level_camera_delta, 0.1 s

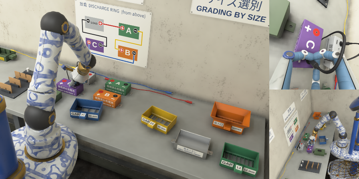R -274 789 1269, -37 79 49, 58 -22 79, 0, tips 0 -7 129, 7 1 129, -1 8 128. Base. Camera 1690, 3 54 84, 100 -6 0

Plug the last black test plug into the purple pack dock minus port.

R503502499500500500500t500495504i498502504m497494504 B500500500
